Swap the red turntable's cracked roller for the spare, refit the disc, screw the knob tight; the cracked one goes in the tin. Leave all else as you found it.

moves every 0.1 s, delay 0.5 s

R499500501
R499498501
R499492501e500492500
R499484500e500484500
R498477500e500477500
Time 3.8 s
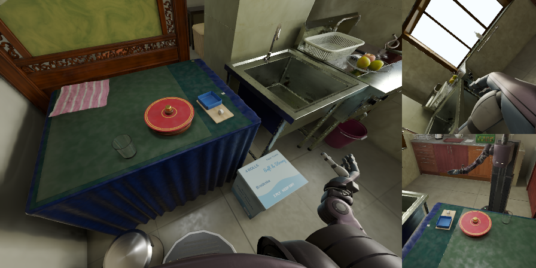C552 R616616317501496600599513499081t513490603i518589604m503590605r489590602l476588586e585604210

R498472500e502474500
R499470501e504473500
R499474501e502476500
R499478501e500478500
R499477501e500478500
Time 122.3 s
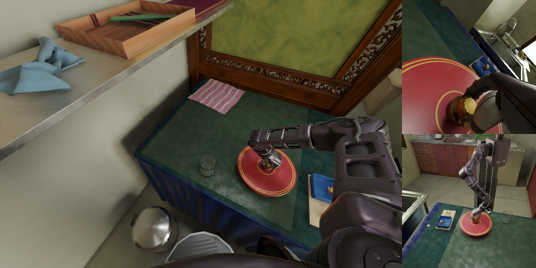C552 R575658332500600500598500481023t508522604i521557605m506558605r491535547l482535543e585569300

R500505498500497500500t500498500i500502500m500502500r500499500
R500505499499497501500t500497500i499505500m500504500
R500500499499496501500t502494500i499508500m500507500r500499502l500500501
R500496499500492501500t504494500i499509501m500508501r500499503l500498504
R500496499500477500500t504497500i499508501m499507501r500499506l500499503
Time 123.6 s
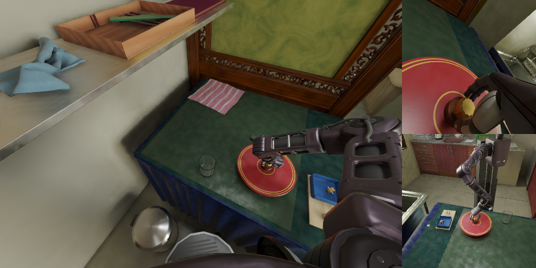C552 R575658332500600499593501536039t512514604i520565605m505565605r492534553l482532548e592565294

R500499500500448500500
R500500500500448500500
R500499500500451500500
R500499500501467501500
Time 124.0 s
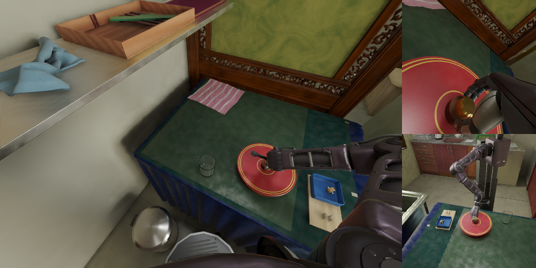C552 R575657332500600499541501591037t512514605i520564606m506564605r492534555l482532550e602565281

hold
hold
hold
Rt500506500i500494500m500495500
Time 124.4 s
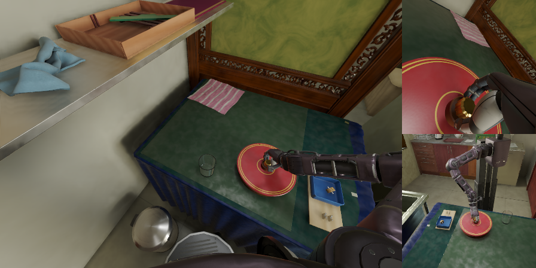C552 R575658332501600499473501596037t512515605i520564606m506564605r492534555l482532550e606562275

R499500501500502500500
R499500501500504500500t500506500i500494500m500495500
R499500501500505500500t500505500i500499500m500495500
R499499500499507500500t500502499i500498499m499500500
R500500500500511499500t502512497i499494499m499496499r500500499l500501499
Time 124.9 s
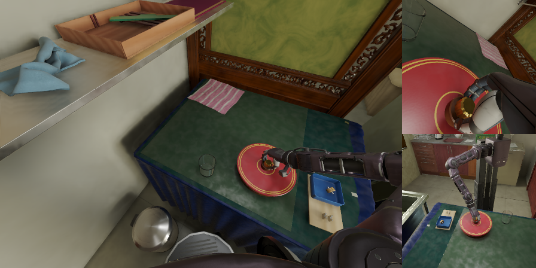C552 R575657332500600500461500592036t512515605i520564606m506564605r492534555l482532550e606562275

R500502500500520499500t503521493i498489497m499492496r500500497l501500498
R500504499500529500500t503525492i498487497m500490496l501500498
R500505499500535500500t504521494i498489497m500492497l501500498
R501506500500535500500t507523493i498488497m500490497r500500498l500500498
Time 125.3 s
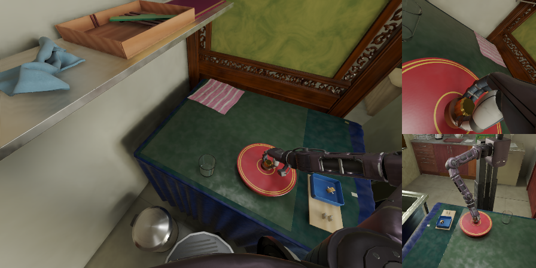C552 R575657332500600500467500594027t512519605i520559606m505559606r492534555l482532550e606562275

R501506500500524500500t511525491i498488496m499488496r500500498l500500498
Rt514526491m499487496r500500498l500500498
R502505499499504499500t517526491r500500498l500500498
Rt518526491i497489497r500500498
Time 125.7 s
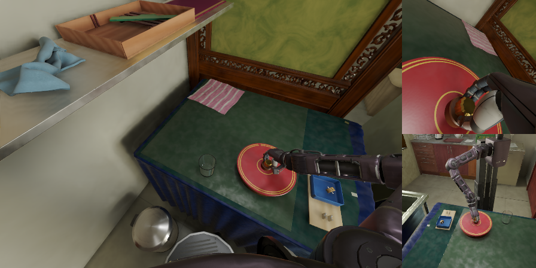C552 R575658333500600500500500600024t507522604i520557605m505559605r492534552l483533548e606565275

hold
Rt519526490i496488496m499487495r500501498l500501499
hold
Rt516524492i497489497m499489496
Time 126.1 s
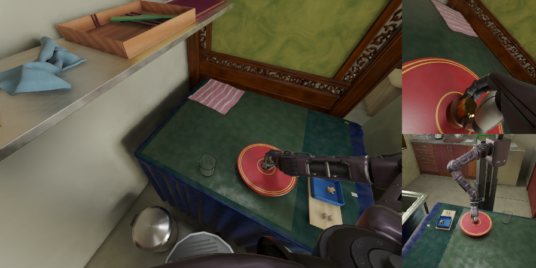C552 R575658333500600500520500598022t503523603i522556605m505558605r492534550l482533545e605567277

Rt509511498i498495499m500495499
Rt500499500i500501500m501501500r500499501l500499501
Rt500497500i500503500m501503500
Rt501496500i500505500m500505500
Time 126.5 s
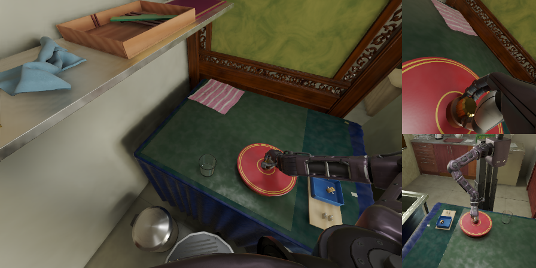C552 R575658333500600500521500598022t504523603i521556605m505558604r492535548l482534544e605567277

Rt504486501i500514501m500514501r500500502l500500501
Rt508482501i499521501m500520501l500500503
Rt507488500i498522500m500520500r500500504
Rt505496501i498522500m500506500l501499502
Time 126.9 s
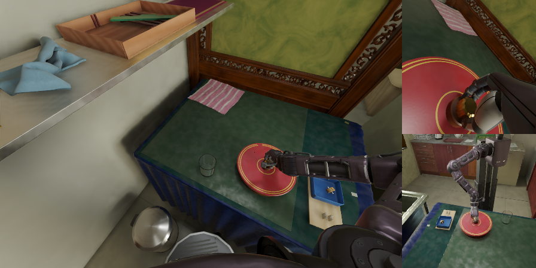C552 R575658333500600500521500598024t502521603i522556604m505559604r492534549l482533545e605567277

Rt503500500i497520499m500496500r500499502l501500501
Ri499498500r500500502l500500501
Ri500492501m500496500l500501502
Ri501492501l500500501
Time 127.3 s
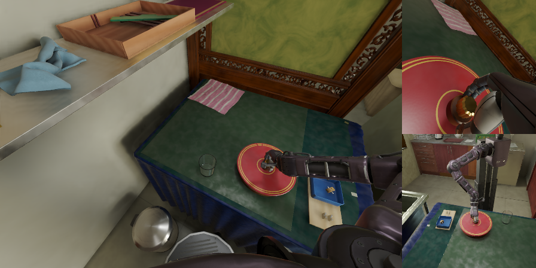C552 R575659332500600500521500598053t510505604i521564604m505578605r492534551l482533547e605567277

R499491499r499500501l500500501
R499479500l500500501
R499466500503500499500i500499500r500500501
R499458499506500498500
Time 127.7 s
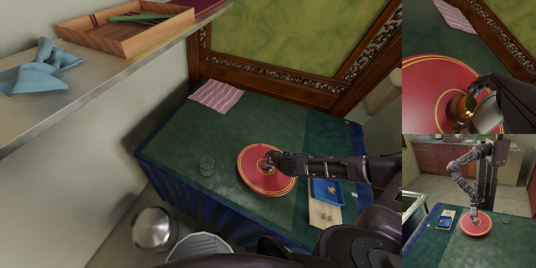C552 R575660332500600499522501598057t512505604i519576605m505574605r492533554l482533549e604567277

R498452497511500495500
R498448497515500493500
R498460498513500494500
R499479499
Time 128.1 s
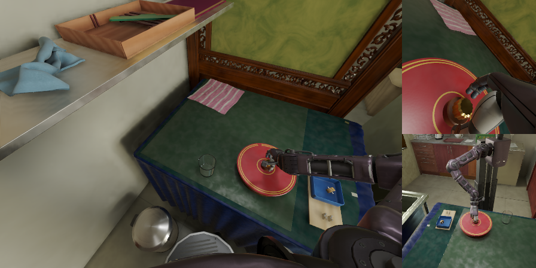C552 R575651332501600501522498598056t513505604i520574605m505574605r492533555l482533550e606564273

R499495500
R499500501501500500500
hold
hold
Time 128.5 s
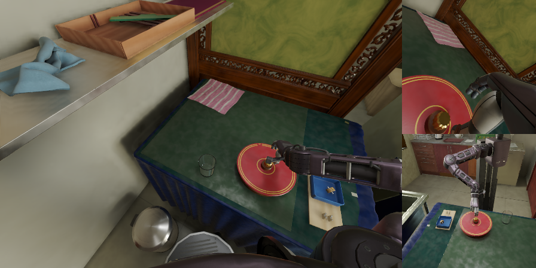C552 R575635332508598516521482596056t513505604i520573605m505574605r492534555l482533550e610559265

hold
hold
hold
hold
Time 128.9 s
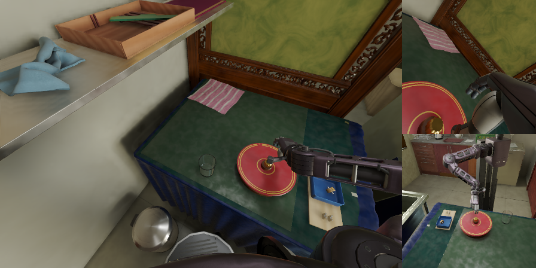C552 R575633332508598519521480596056t513505604i520573605m505574605r492534555l482533550e611559264

R499500500
hold
hold
hold
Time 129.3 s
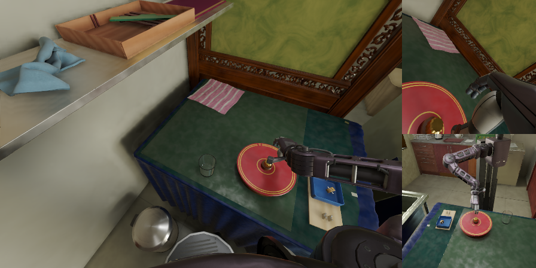C552 R575633332508598519521480596056t513505604i520573605m505574605r492534555l482533550e611559264

hold
hold
hold
hold
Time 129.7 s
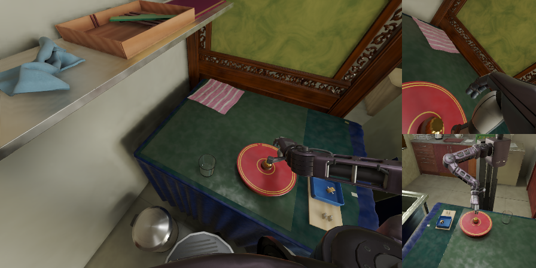C552 R575634332508598519521480596056t513505604i520573605m505574605r492534555l482533550e611559264

done
